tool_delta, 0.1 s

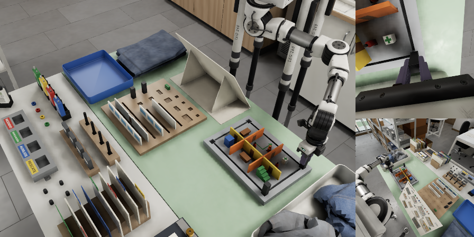R 505 1064 814, 0 100 0, 82 0 58, 19. Base. Camera 1138, 0 71 70, 100 0 0

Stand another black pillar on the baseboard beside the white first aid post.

R500500504500500500481 B500500500
